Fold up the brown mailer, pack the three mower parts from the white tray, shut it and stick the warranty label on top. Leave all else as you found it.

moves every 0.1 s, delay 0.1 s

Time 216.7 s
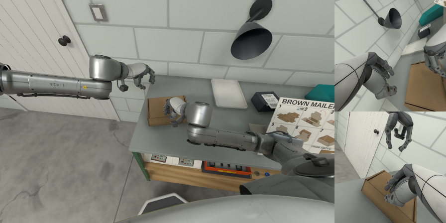C552 R499632344477595521466471589006t516537634i526559636m507561635r489543571e601621294 L474603376519594528424532443029t515472634i526427635m507426635r489456571e378536298 E487551

R476502454509509495500t501505500m500495500 L473480510503518501500
R477503454509510495500t501505500m500496500e449532483 L473480511503518501500
R476503455509510495500t501505500 L473481510502518501500e519465504
R477502458508508496500t500502500e451525474 L475482509502517501500
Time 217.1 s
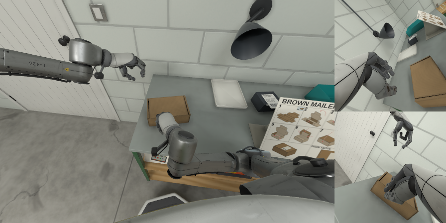C552 R489632326486592537477460589000t517543635i526555636m507555636r489543571e580635287 L462594381525593526411533467029t515472634i526427635m507426635r489456571e382518297 E487551

R485502473505505497500t500505498i499497498m500497498r500500499e468517478 L485489505500511501500
R495502489t501509497i498495498m500495498r500500497
R501501498t501514495i498493497m499493497r500500497
Rt500505498i499497499m499498499r500500497
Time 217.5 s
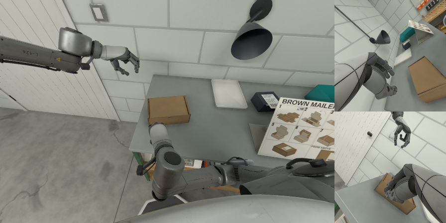C552 R486633320490590542480457588000t518545634i526555636m507553635r489543569e573640281 L458592383527593524408532476029t515472634i526427635m507426635r489456571e385515298 E487551

Rt500502499i499498499m500500499r500500497 L501499499
Rt500502499i499498499r500500497
Rt500503499m500499500r500501498
Rt500503499
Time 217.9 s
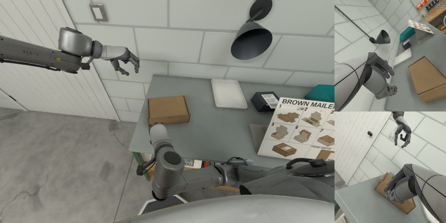C552 R486633320490590542480457588000t518544634i525555635m507554635r489544565e573640281 L458592383527593524408532476029t515472634i526427635m507426635r489456571e385514298 E487551

R501500499t500503499r500501500
Rt500503499
Rt500503499
Rt500503499
Rt500503499 B500497497
Rt500503499 B498488489
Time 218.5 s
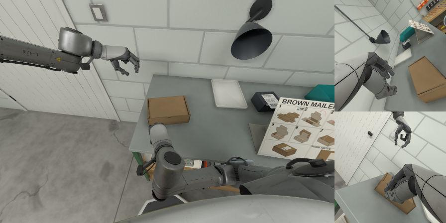C552 R486633320490590542479457588000t518544634i525555635m506553635r489545565e573640281 L458592383527593524409532476029t515472634i526427635m507426635r489456571e386514298 E487551

Rt500503499 B496475478
Rt500503499 B494463467
Rt500503499 B493452458
Rt500503499 B491444451
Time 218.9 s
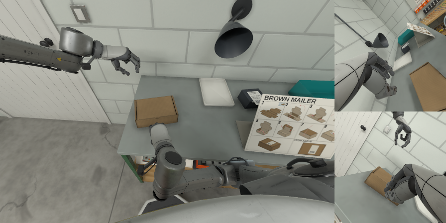C552 R487633320491590542480457588000t518544634i525555635m506553635r489545565e575640281 L459592383527593524409532476029t515472634i526427635m507426635r489456571e387514298 E487551

Rt500503499 B490439446
Rt500503499 B489438444
Rt500503499 B489439445
Rt500503499 B490443448
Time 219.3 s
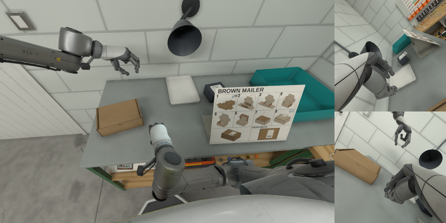C552 R486633319490590542480457588000t518544634i525555635m506553635r489545565e568640281 L458592382527594524408532476029t515472634i526427635m507426635r489456571e380514295 E487551

Rt500503499 B492450454
Rt500503499 B494459463
Rt500503499 B495470474
Rt500503499 B497483485
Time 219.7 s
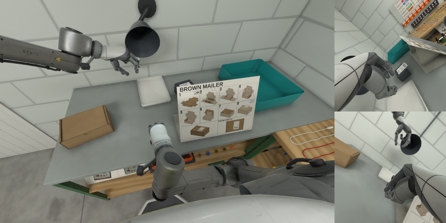C552 R485633319490590541480457588000t518544634i525555635m506553635r489545565e571640280 L458592382526594523408532476029t515472634i526427635m507426635r489456571e383514297 E487551

Rt500503499
Rt500503499
Rt500503499
Rt500503499
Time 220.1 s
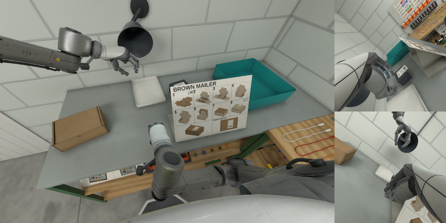C552 R486633320490590542479457588000t518544634i525555635m506553635r489545565e574640281 L458592383527593524409532476029t515472634i526427635m507426635r489456571e386514298 E487551

Rt500503499
Rt500503499
Rt500503499
hold
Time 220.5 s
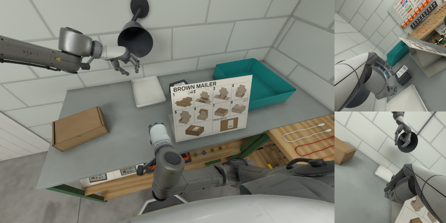C552 R486633320490590542479457588000t518544634i525555635m506553635r489545565e573640281 L458592383527593524408532476029t515472634i526427635m507426635r489456571e385514298 E487551

hold
hold
E507500
E529500
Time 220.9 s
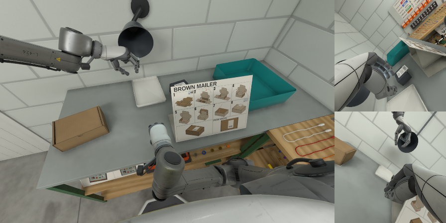C552 R487633320491590542481457588000t518544634i525555635m506553635r489545565e573640280 L461592383527593523408532477029t515472634i526427635m507426635r489456571e386514300 E488551

E557500
E577500
E575500
E552500
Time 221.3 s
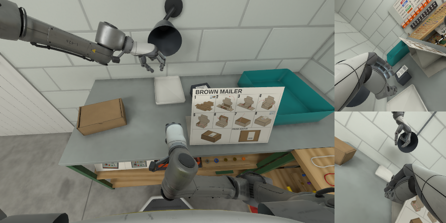C552 R514633319503590543507457590000t518544634i525555635m506553635r489545565e585640256 L507592388533593514405532505029t515472634i526427635m507426635r489456571e411514329 E505551

hold
hold
hold
hold
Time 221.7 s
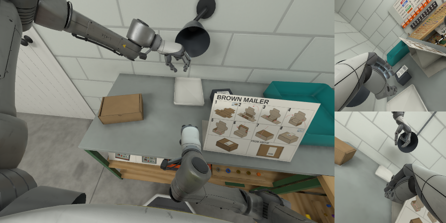C552 R519633318506590542513457590000t518544634i525555635m506553635r489545565e586640251 L516592387533593512406532510029t515472634i526427635m507426635r489456571e417514334 E508551

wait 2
L514513496499498494500
L529528494498496489500
L534536494497495487500
L534535494497495486500
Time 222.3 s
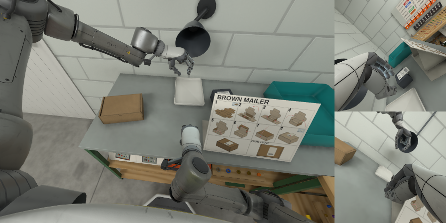C552 R519633318506590542513457590000t518544634i525555635m506553635r489545565e586640251 L524599386542590512409541506029t515472634i526427635m507426635r489456571e416531338 E508551

L534535493497495486500
L534535492498494486500
L535535492498494485500
L535535492497494485500
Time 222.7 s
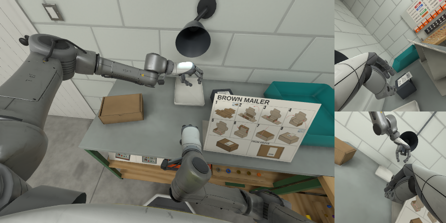C552 R519633318506590542513457590000t518544634i525555635m506553635r489545565e586640251 L541616383560579511421561496029t515472634i526427635m507426635r489456571e418565338 E508551

L535535493497494486500
L535536493498494486500
L535536492498494486500
L535536492498494486500
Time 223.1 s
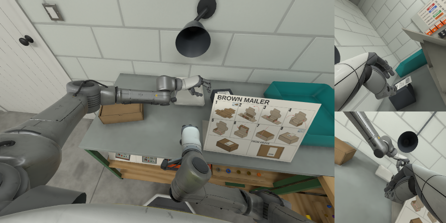C552 R519633318506590542513457590000t518544634i525555635m506553635r489545565e586640251 L555628380572568512433573488029t515472634i526427635m507426635r489456571e430596330 E508551

L535535493498494486500
L533533493498495486500
L521521494498496491500
hold
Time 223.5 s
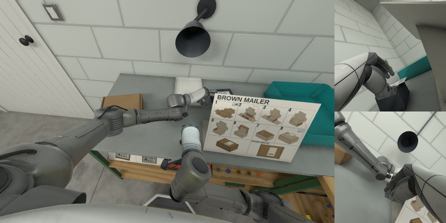C552 R519633318506590542513457590000t518544634i525555635m506553635r489545565e586640251 L569642378583554515449584481029t515472634i526427635m507426635r489456571e447611319 E508551

hold
hold
L509501501
L519503502
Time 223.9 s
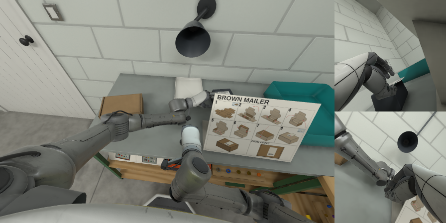C552 R519633318506590542513457590000t518544634i525555635m506553635r489545565e586640251 L570643378583553516450584480029t515472634i526427635m507426635r489456571e450612319 E508551

L524504502
L523504502
L522504502
L520503501501500500500
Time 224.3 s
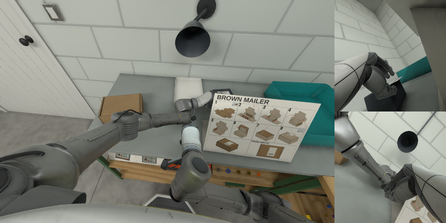C552 R519633318506590542513457590000t518544634i525555635m506553635r489545565e586640251 L581646379584553515450584480029t515472634i526427635m507426635r489456571e463609318 E508551

L512501500
L504499500
hold
hold
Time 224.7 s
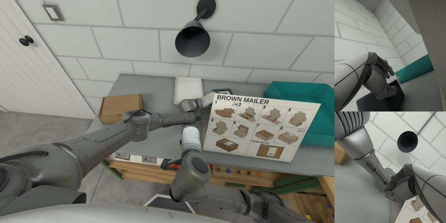C552 R519633318506590542513457590000t518544634i525555635m506553635r489545565e586640251 L584646380584553516450585480029t515472634i526427635m507426635r489456571e469608317 E508551

hold
hold
hold
L498498498
hold
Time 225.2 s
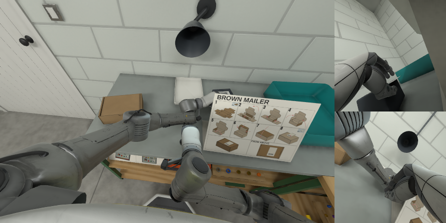C552 R519633318506590542513457590000t518544634i525555635m506553635r489545565e586640251 L584646380583553516450585480029t515472634i526427635m507426635r489456571e469608317 E508551

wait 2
Li500501500m500501500
Lt501497500i500505500m500504500
L499499498m500504500
Li500505500m500504500
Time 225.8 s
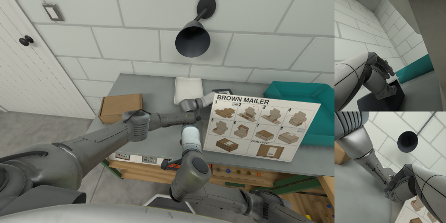C552 R519633318506590542513457590000t518544634i525555635m506553635r489545565e586640251 L584646380584553516450585480023t515470634i526431635m507430635r489456571e468608317 E508551

Lt500497500i500505500m500504500
Li500505500m500504500
Lt500497501i500505500m500504500
Lt500497501i500505500m500504500
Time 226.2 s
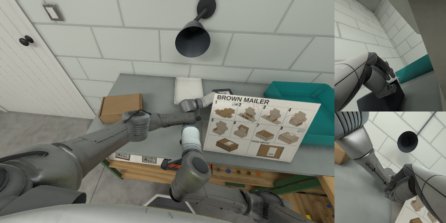C552 R519633318506590542513457590000t518544634i525555635m506553635r489545565e586640251 L584646380584553516450585480014t516467634i526437636m507435635r489456571e468608317 E508551

Lt501496500i500505500m500504500
Lt501494500i500506500m500505500
Lt501495500i500506500m500505500
Lt501495500m500505500
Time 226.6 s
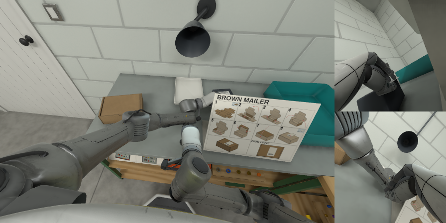C552 R519633318506590542513457590000t518544634i525555635m506553635r489545565e586640251 L584646380584553516450585480004t517461635i526443636m507440635r489456571e468608317 E508551

Lt501495500i500501499m500505500
Lt501494500m500500499
Lt500498499i499503499m500502499
Lt501493498i498506499m499505498r500500499
